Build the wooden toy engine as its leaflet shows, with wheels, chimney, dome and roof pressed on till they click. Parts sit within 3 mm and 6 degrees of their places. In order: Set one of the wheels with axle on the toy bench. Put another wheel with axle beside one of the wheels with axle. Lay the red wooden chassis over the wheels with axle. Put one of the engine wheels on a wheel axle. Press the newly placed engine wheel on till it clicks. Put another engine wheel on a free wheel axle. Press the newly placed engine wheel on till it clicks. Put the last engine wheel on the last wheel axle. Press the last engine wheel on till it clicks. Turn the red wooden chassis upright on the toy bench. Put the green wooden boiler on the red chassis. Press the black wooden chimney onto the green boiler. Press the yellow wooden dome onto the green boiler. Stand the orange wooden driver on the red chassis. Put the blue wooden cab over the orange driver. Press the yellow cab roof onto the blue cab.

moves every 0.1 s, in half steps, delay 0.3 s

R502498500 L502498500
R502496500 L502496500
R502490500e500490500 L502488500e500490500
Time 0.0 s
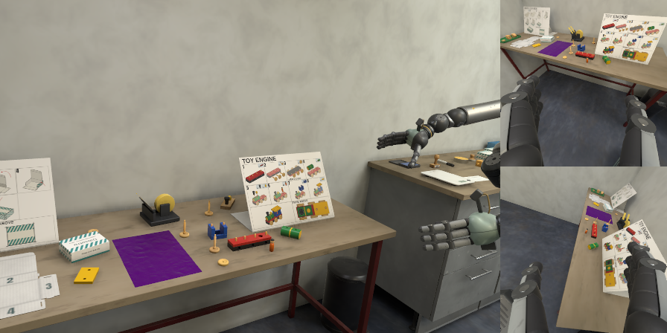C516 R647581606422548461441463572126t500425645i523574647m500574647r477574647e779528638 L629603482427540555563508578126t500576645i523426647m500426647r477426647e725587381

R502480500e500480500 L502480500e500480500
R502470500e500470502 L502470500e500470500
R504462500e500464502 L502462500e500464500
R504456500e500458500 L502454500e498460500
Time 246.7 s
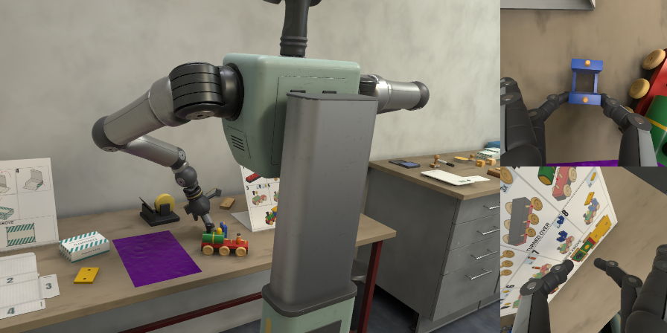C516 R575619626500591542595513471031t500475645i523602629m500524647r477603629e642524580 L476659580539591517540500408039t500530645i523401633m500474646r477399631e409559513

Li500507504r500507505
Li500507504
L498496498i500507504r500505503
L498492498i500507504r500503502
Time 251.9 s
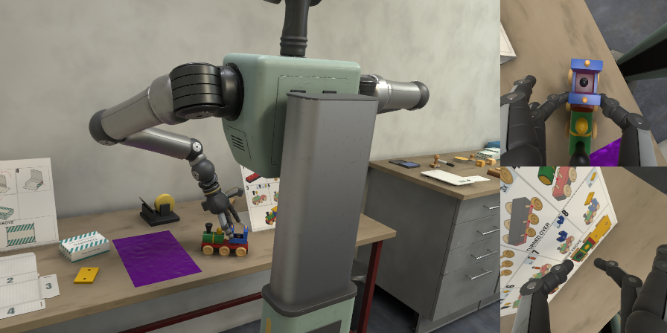C516 R575619626500591542595513471031t500475645i523602629m500524647r477603629e642524580 L495647554544590499498500400037t500529644i523422645m500474646r477422645e407555514

L498504498
hold
L500502496
hold
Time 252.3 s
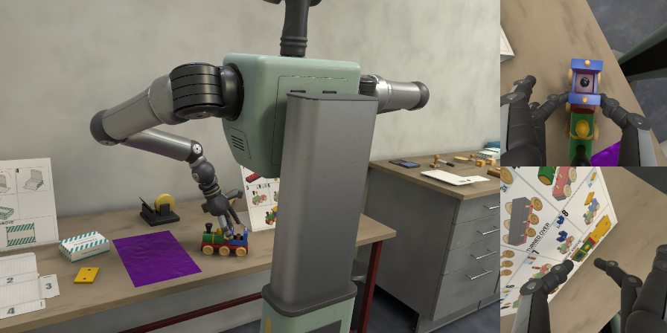C516 R575619626500591542595513471031t500475645i523602629m500524647r477603629e642524580 L495649554544590499498500400037t500529644i523422645m500474646r477422645e407555514

hold
hold
Lt500484495m500525491
Lt500497499m500505499
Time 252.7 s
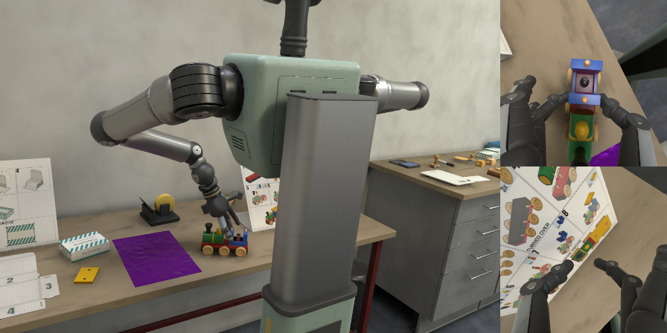C516 R575619626500591542595513471031t500475645i523602629m500524647r477603629e642524580 L495649554544590499498500400037t500529644i523422645m500474646r477422645e408556514

Lt500501500m500500501
Lm500499500
Lt500501500
Lm500500499
Lt500504500m500497499
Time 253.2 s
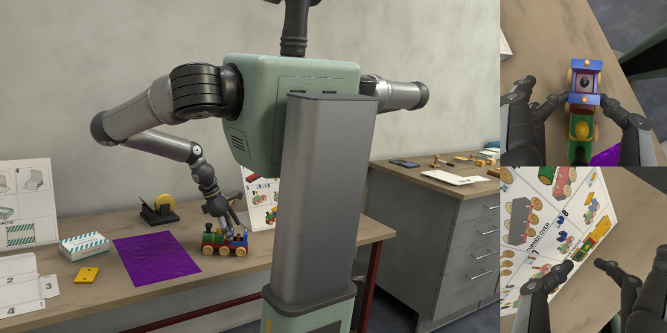C516 R575619626500591542595513471031t500475645i523602629m500524647r477603629e642524580 L495649554544590499498500400040t500530644i523422645m500472647r477422645e408556514

Lt500508500i500489494m500492500r500489494
Li500486492r500486492
Lt500504500i500486492m500495500r500486492
Li500488492m500499500r500488492
